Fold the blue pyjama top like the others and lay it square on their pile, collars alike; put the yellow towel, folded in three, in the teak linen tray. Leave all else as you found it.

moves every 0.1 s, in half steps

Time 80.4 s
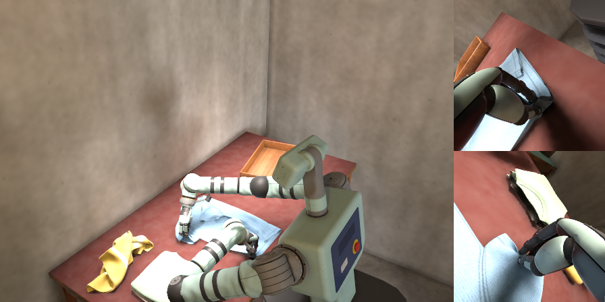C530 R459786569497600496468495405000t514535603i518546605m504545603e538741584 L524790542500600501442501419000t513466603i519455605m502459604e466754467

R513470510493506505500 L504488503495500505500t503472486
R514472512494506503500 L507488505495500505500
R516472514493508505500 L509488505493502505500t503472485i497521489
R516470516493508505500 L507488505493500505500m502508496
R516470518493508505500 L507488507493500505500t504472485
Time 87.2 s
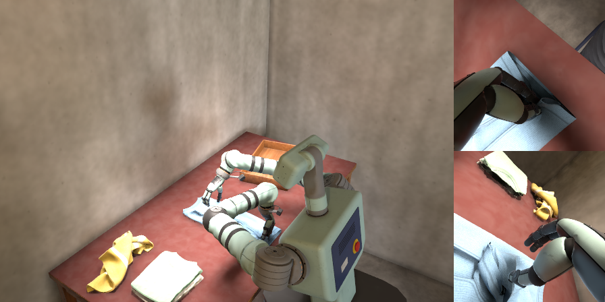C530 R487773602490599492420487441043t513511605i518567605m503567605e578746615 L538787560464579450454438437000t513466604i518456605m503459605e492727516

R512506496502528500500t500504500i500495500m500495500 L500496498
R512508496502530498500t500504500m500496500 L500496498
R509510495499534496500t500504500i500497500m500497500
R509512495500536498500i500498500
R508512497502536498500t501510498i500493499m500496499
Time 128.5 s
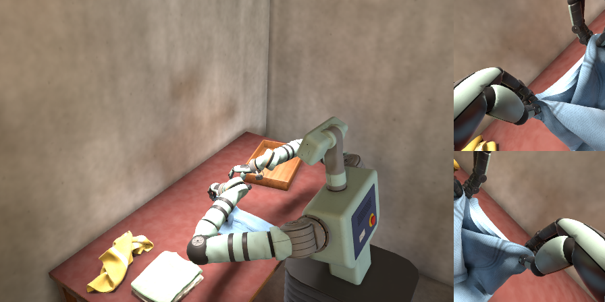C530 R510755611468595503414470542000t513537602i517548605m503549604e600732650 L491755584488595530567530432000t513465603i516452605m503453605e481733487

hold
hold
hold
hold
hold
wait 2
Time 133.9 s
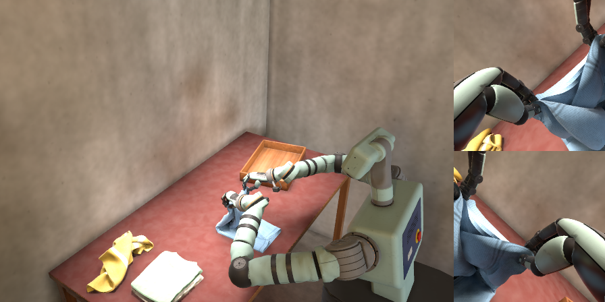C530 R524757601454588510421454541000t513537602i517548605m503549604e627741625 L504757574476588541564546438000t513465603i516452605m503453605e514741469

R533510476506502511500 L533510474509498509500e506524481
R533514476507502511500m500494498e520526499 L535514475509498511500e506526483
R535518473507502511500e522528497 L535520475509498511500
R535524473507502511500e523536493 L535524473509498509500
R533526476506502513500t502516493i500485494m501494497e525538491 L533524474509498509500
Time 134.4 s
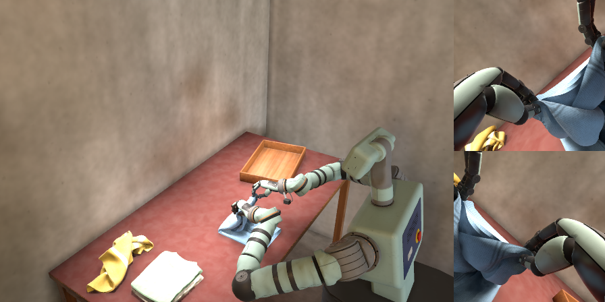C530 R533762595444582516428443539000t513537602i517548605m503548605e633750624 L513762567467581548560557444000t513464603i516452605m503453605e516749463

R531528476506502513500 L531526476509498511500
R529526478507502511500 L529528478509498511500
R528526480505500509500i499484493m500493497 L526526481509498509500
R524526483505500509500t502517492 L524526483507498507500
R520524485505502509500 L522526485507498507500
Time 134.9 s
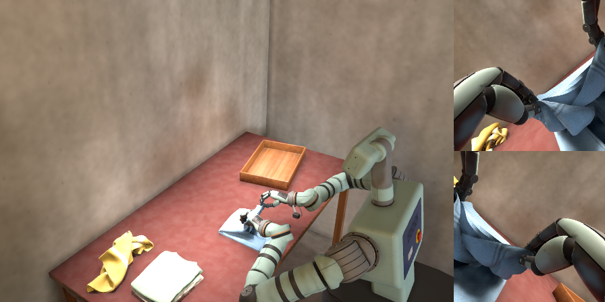C530 R540769590437575520434434537000t512537602i515548605m503548605e640760621 L520769562460575553556566450000t513464603i516452605m503453605e521760458

R518526486505502507500 L518524486507500507500
R519526488503502508500 L517524488505500505500e509516489
R517524488503502508500 L515524488505498505500e509516493
R513522490505500505500 L513522490505498505500
R511520493503500506500e508506497 L511520491504500503500
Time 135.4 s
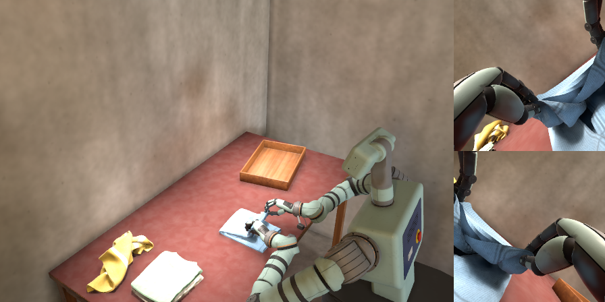C530 R545777586431569525440428535000t511537602i513548605m503548605e644766618 L525777559455569557552572454000t513464603i516452605m503453605e525765455

R509518493502500504500 L509518493504500503500
R509514495502500504500 L509516493504500503500
R506506497
R504500498 L502500498
hold
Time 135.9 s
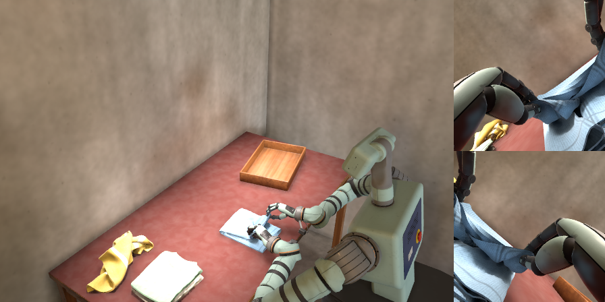C530 R546780585429566525442426534000t511537602i514548605m503548605e646768617 L526780558454566559551574456000t513464603i516452605m503453605e527768454

hold
hold
hold
R500496500
L500496498
R500498500
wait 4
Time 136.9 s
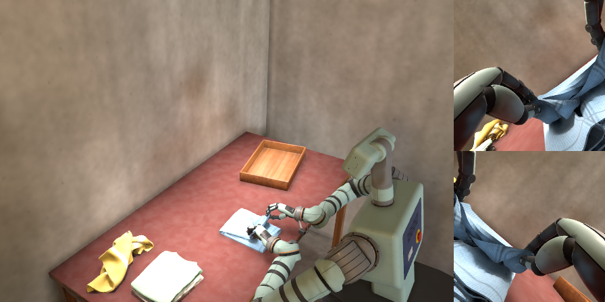C530 R546781585430566525442426534000t511537602i514548605m503548605e646768617 L526780558454566559551574456000t513464603i516452605m503453605e527768454

R504500498 L502500498
R508502497 L505504495
R509504495 L507504493
R509506495 L507504493
R509506495 L509506493
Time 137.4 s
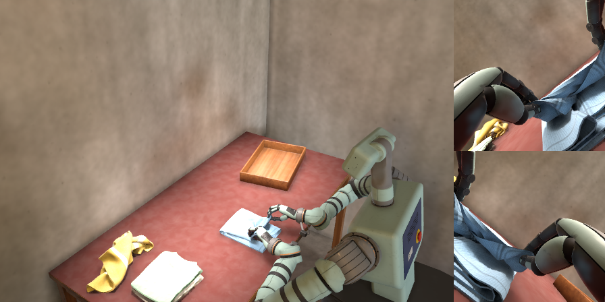C530 R547782585430566525442426534000t512537602i514548605m503548605e647769616 L527782557454566559551574456000t513464603i516452605m503453605e527769453

R509506493 L509508493
R509506493 L509508493
R509506495 L509506491
R509506495 L507504493
R507504495 L505504495
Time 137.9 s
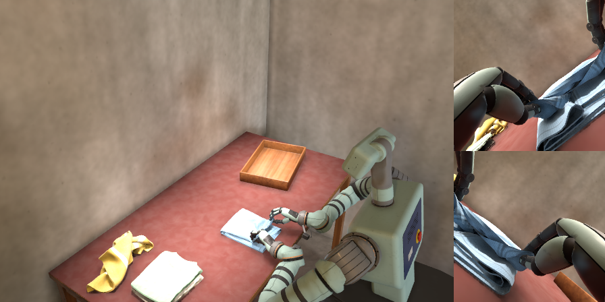C530 R549785583430566525442426534000t512537602i514548605m503548605e649770615 L529785555454566559551574456000t513464603i516452605m503453605e529770452

hold
hold
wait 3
R502496500t503514494i503486495m501495498 L502494498t502484493i500513495m500506497
R502494500t502500499i503496498m501503499 Lt500498498i501502498m500497499
R502492500t501485502i503510500m501512500 L500494498t499514501i501490500m500488500e495494505
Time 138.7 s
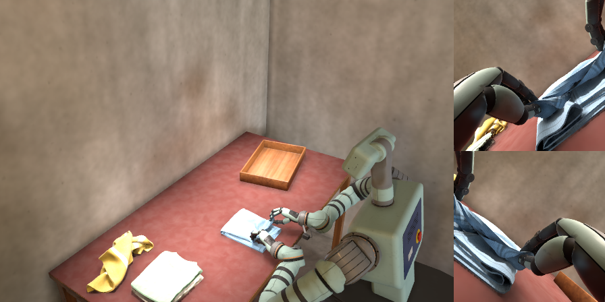C530 R550785583430566525442426534000t513536602i517548605m503549605e649771615 L530785555454566559551574456000t513465603i517452605m503452605e529771451

R500490500t500479502i501515500m500513500 L500492500t499520502i501485500m501488500e493492505
R500490500t500478502i501517501m500514501 L500490500t499522502i501484501m501486500
R500492500t500488501i500509501m500507501 L500492500t500513501i500491500m500492500
R500494500m500503500 L500494498t500504500i500498500m500496500
R502494498 L500494498
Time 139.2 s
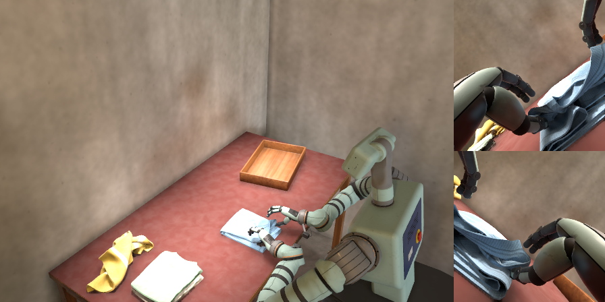C530 R549783583430566525442426534037t513515605i517564606m503564605e648770615 L529783555454566559551574456037t513486604i518436605m504436605e528769452

R502494498t500501500i500499500m500499500 L502494500
hold
hold
hold
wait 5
R508498503t500496500i500503500m500504500 L499498490t500504500i500496500m500497500
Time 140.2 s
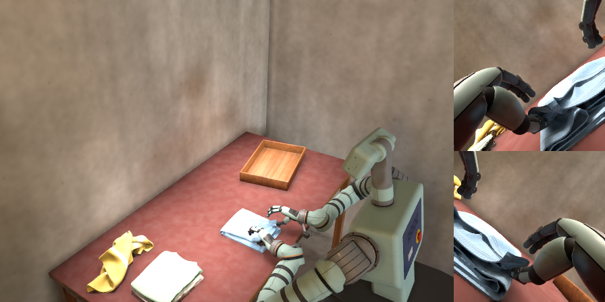C530 R549783583430566525442426534035t513516605i517563606m503563605e648770615 L529783555454566559551574456035t513485604i518437605m504436605e528769452

R517496508t500495500i500505500m500505500 L497496480t500505500i500495500m500495500
R521496509500500498500e516484514 L497496476498500498500m500496500
R521496509 L497496478
R522496513500500498500 L495496478
R522496513 L495496476500502500500
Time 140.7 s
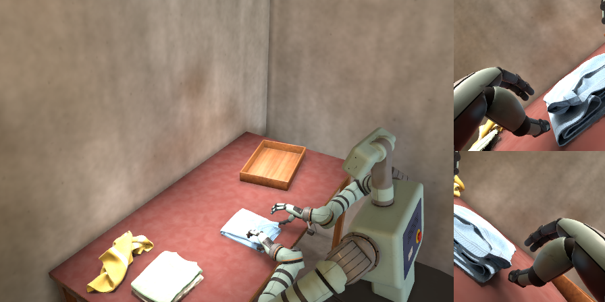C530 R555783587431567525441427534044t513511605i518568606m503568605e654767618 L528783549455567558551573455045t512489604i518432605m504432605e528767446

R520496512498498498500 L495496478498502498500
R515494510 L495496480
R511492507498498496500 L496494486498502496500
R507490505497498494500 L495490493495502495500e487478496
R501482506495498491500 L494482497493502493500e482472500
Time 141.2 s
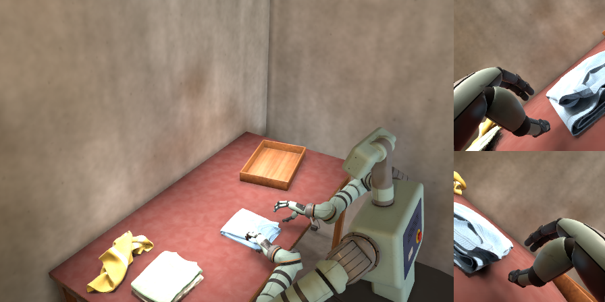C530 R558782589432570522438429535045t513511605i517568606m503568605e658763621 L527782545458570557553571453045t512489604i518432605m504432605e526763441

R499472506494496487500 L494472497491504491500
R497464506494496487500 L492462499489504489500
R495458507492496487500e485456524 L490458503488504487500
R493460509492496485500 L491460505488506487500
R491464509492494483500 L489464506486506488500
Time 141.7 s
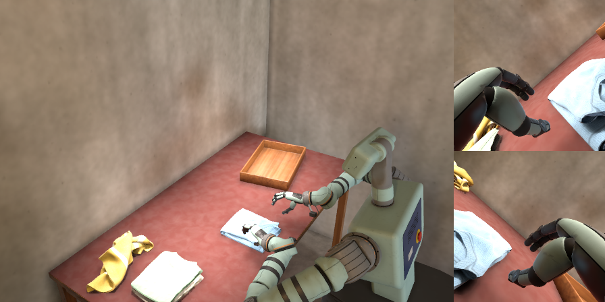C530 R557773591441580515428440536045t513511605i518568606m503568605e654752627 L524774546468580551557559443045t512490604i518432605m504432605e520753442

R489474507490496483500 L489472507486504488500
R489484507490498483500 L489484509486502488500
R485492510492498483500 L487492510486502488500
R483496510492498483500 L485494512486502486500
R479496511492498483500 L484496516486500486500e485466524
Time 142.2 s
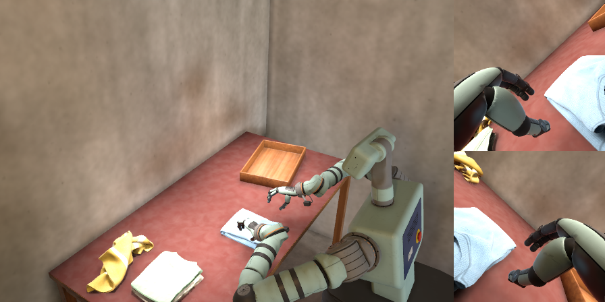C530 R552771594457590505418458539045t513511605i517568606m503568605e649744630 L520770549482590540563542435045t512490604i518432605m504432605e516744446

R477496511491500481500 L482496518484500486500e485468528
R475496511491500481500 L480496521484502488500e490474530
R473496512492498483500 L481496523486502488500
R471498512492498483500 L479498525486500488500
R469498512492500483500 L479498527486500488500
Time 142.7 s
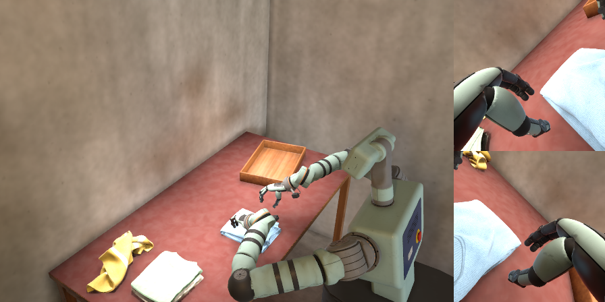C530 R545771597473596497412477541045t513511605i517568606m503568605e641737630 L514771555494596526567524429045t512490604i518432605m504432605e513736454

R466498515492500483500 L477498527486500488500
R466500515492500483500 L477500527486500488500
R465500513492500485500e459482493 L478500529486502488500
R465500511494498487500 L478498529488502487500
R465500513494498487500 L478500531489500489500
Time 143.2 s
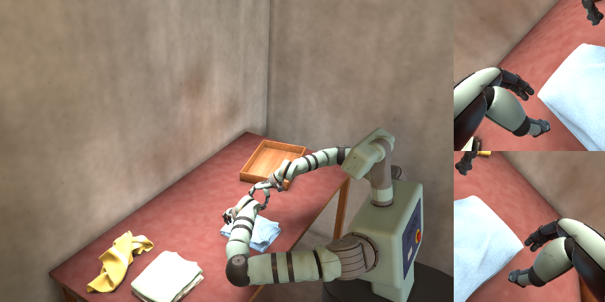C530 R535772601489599490409494541045t513511605i517568606m503568605e630733628 L508772563506599514568506427045t512490604i518432605m504432605e511733464

R463500513494500487500 L478500531489500491500
R465502513494500487500 L480502529491500491500
R465502511494500487500 L480504529491500491500
R467502510494500489500 L480502529491500491500
R469502510495500491500 L479502527491502493500
